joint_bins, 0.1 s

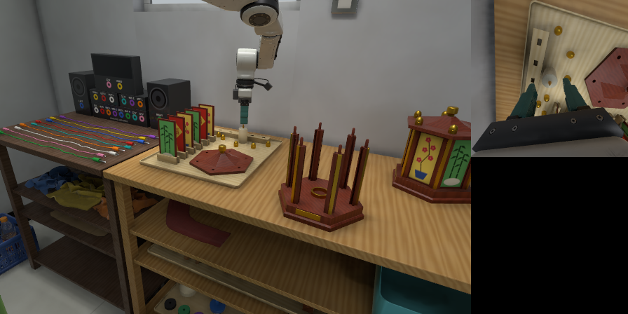R joints 39 79 -118 62 -87 60 89, 881 -52 104, 0 0 -100, -90 -44 0, 52. Torso joints 536. Base. Camera -140 -536 415, 82 42 -39, 46 -89 3

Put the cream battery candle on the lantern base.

127 125 127 124 127 126 127 142 128 128 128 128
